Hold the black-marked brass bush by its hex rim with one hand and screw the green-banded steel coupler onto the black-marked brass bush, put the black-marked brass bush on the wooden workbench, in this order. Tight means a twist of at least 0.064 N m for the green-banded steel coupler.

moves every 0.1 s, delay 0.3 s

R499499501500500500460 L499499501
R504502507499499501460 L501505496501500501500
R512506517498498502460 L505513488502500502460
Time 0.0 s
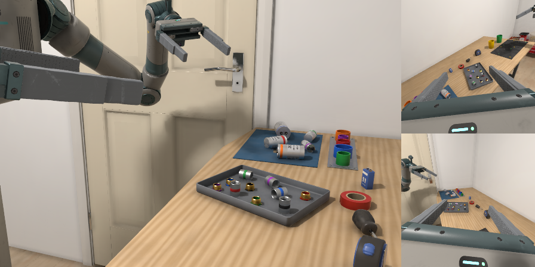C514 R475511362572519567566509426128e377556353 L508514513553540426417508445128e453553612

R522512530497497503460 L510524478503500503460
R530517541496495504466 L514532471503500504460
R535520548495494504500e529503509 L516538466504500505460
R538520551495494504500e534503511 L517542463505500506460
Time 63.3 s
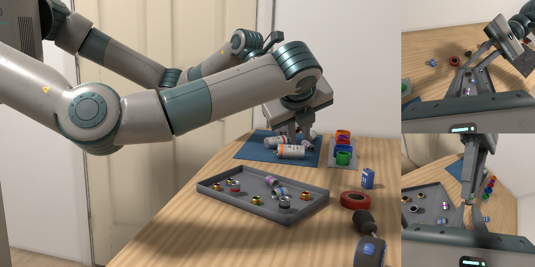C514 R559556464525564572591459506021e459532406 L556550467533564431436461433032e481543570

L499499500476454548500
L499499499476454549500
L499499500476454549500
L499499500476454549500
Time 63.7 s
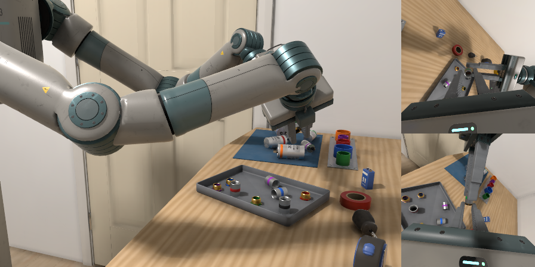C514 R559556464525564572591459506021e459532406 L556550467533564431509425435032e478549562

L499499500476454549500
L499499500476454548500e490510461
L499499500477455548500
L498500500477455549500
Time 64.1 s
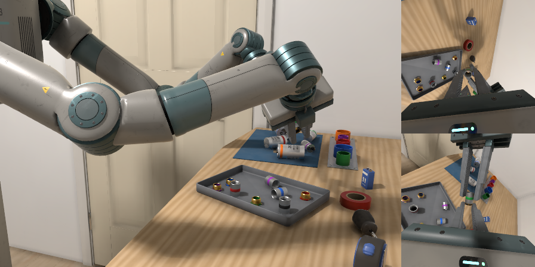C514 R559556464525564572591459506021e459532406 L556550467533564430576438479032e474555552

L499499500478457546500
L499499500484469533500
L499499500493486515487
L499499500506509490500
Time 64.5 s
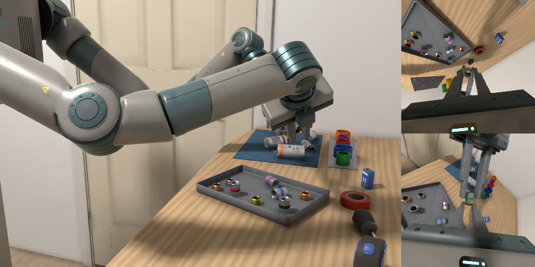C514 R559556464525564572591459506021e459532406 L556550467533564430593492537032e470558539

L499499501515528469500
L499498501522540456500
L499499501524545452500e512493537
L499498500524546451496
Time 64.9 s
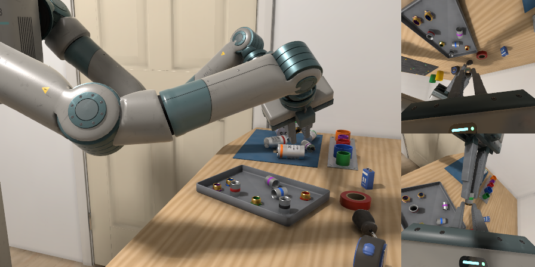C514 R559556464525564572591459506021e459532406 L556550467533564431587507548022e469558534

L499499500524546451500
L498499500524546451500
L498499501524546451500
L498499501524546452500
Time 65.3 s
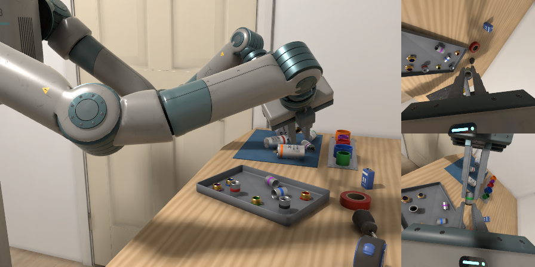C514 R559556464525564572591459505021e459532406 L556550467533564431586449495022e473557546

L499499500525546452500
L499499500525545452500e509482522
L499499500525546451500
L498499500524546451500
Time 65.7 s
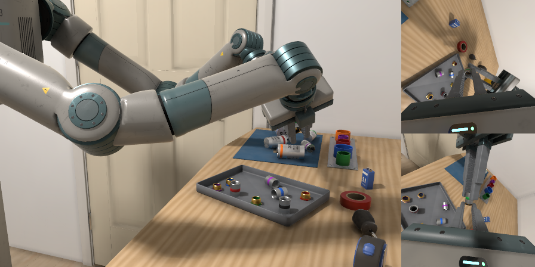C514 R559556464525564572591459506021e459532406 L556550467533564431529423443022e476552558

L498499500524546451500
L498499500524546451500
L499498500524546451500
L499499500525546452500
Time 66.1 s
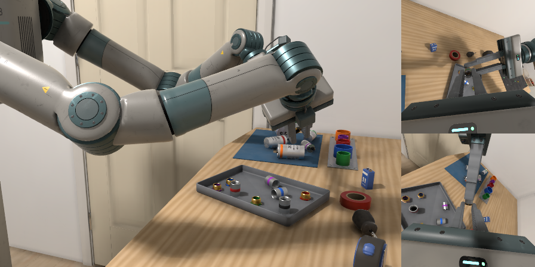C514 R559556464525564572591459506021e459532406 L556550467533564431453448429022e479546566

L499499500525546452500
L498499500524546451500
L498499500524546451500
L498499501524546451500e506485508
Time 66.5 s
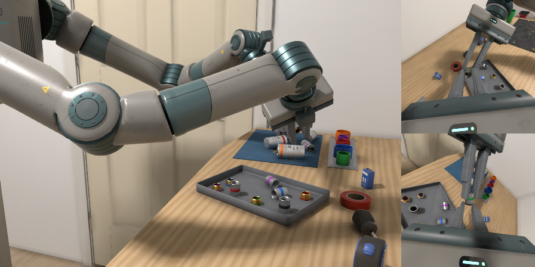C514 R559556464525564572591459506021e459532406 L556550467533564431408507462022e482540573

L499498500525545452500
L499499500525546452500
L499498500525546451500
L498499500525546451500
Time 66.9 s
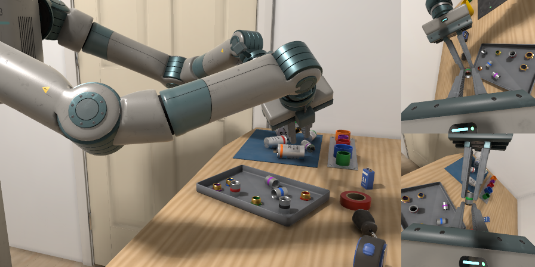C514 R559556464525564572591459506021e459532406 L556550467534564431424562520022e484534578

L498499501524546451500
L499499500524546451500
L499499500525546451500
L499499500525545451500
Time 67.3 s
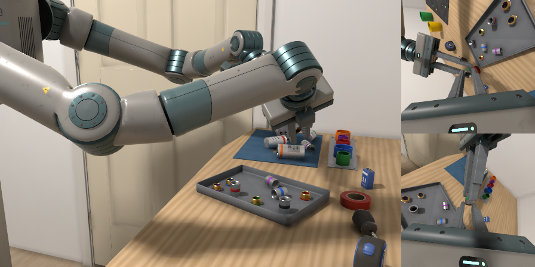C514 R559556464525564572591459506021e459532406 L556550467534564431490576565022e486528581

L499498500523543454500
L498499500517530467500
L498498500509516483500
L498499500503505494500
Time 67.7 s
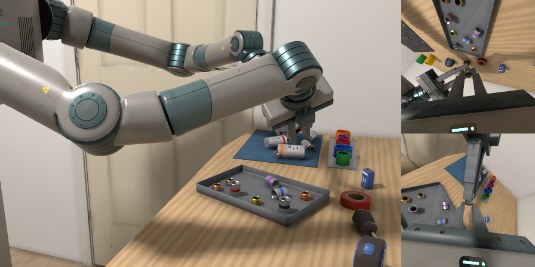C514 R559556464525564572591459506021e459532406 L556550467533564431563540567022e487523583

hold
hold
L499499500493486515510
L499499500485472530500
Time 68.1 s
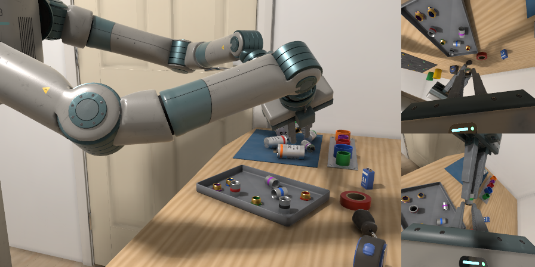C514 R559556464525564572591459506021e459532406 L556550467533564431582517555022e487520584

L499499499479461542500
L499499499478458545500
L498499499478458546500
L499498500477457545500
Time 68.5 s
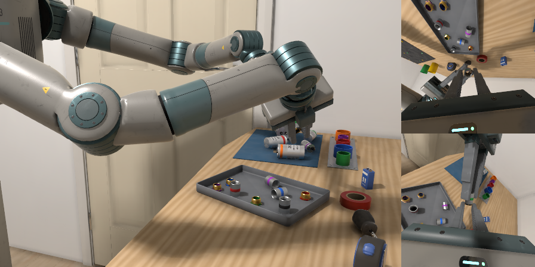C514 R559556464525564572591458506021e459532406 L556550467534564431565538566032e487521584

L499499500477457545500
L499499500477457545500
L498499500477458546500e496519487
L498499500477457546500
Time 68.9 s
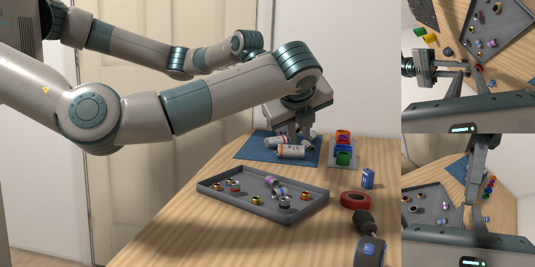C514 R559556464525564572591459506021e459532406 L556550467533564431498574567032e486526582

L499499500477457546500
L499499499478457545500
L499499499478457545500
L499499500478457545500
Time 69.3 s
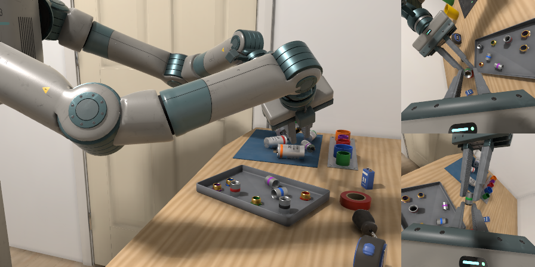C514 R559556464525564572591459506021e459532406 L556550467533564431432567529032e485532579

L499499500477457545500
L499499500477457545500
L499499500477457545500
L498499499477457545500
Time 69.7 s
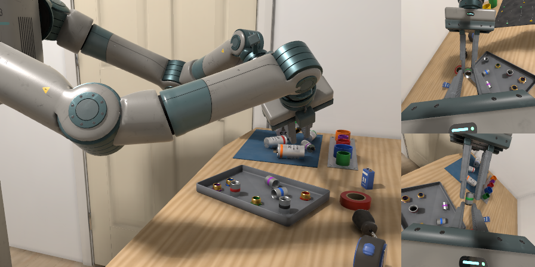C514 R559556464525564572591459506021e459532406 L556550467533564431406521475032e483537575

L498499500478457546500e493518478
L499499499479460543500
L499499500485471531500
L499499500493487513480
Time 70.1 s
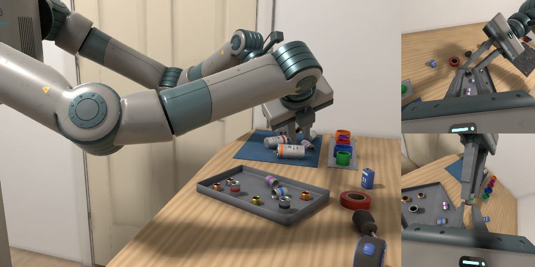C514 R559556464525564572591459506021e459532406 L556550467533564431434463434032e481543570

L499499500505509490500
L499499500514526471500
L499499500520538460500
L499499500522542455500
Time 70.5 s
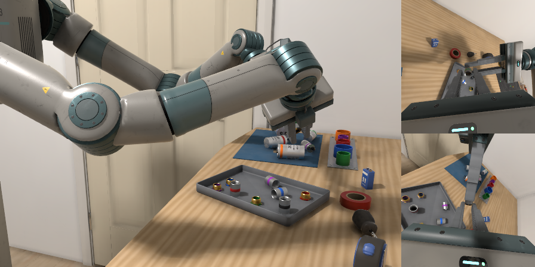C514 R559556464525564572591458506021e459532406 L556550467533564431472436428022e479547565

L499498500523543454500
L499499500523543454500
L499498500523543454500
L499499500522543455500
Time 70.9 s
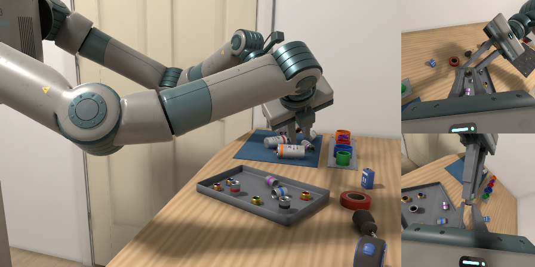C514 R559556464525565572591459506021e459532406 L556550467533564431423476441022e481543570

L498499500522543455500
L498499500522543455500
L498499500523543455500
L498499500523543455500
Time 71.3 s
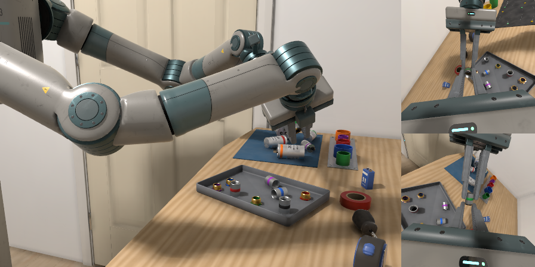C514 R559556464525565572591459505021e459532406 L556550467533564431407535487022e483537575

L498499500523543455500
L498499499523543454500
L499499500523543454500e504488503
L499499500522541456500
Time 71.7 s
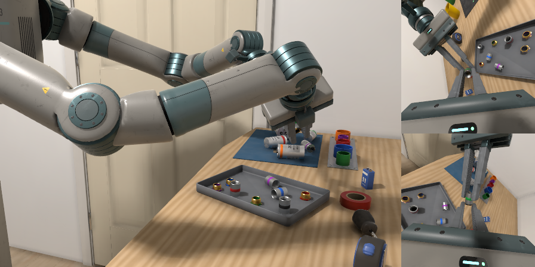C514 R559556464525564572591459505021e459532406 L556550467533564431445573540022e485531579

L499499500516529469500
L499499500509516483500
hold
hold
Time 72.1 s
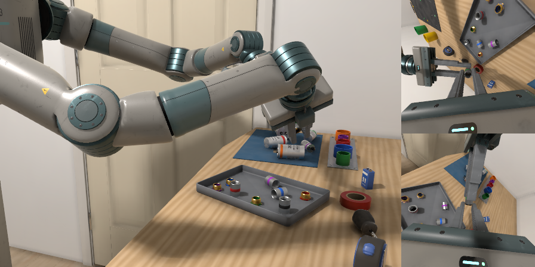C514 R559556464526564572591458505021e459533406 L556550467533564431512570570022e486526582

hold
R498499500500500500529
hold
hold
